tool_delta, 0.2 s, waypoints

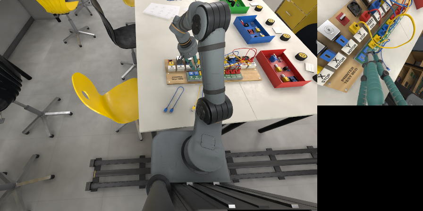R 240 605 585, 49 87 0, 87 -49 6, 20. Base. Head 0 63. Camera 699, 0 89 45, 100 0 0

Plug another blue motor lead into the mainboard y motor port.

R500496511500503501480
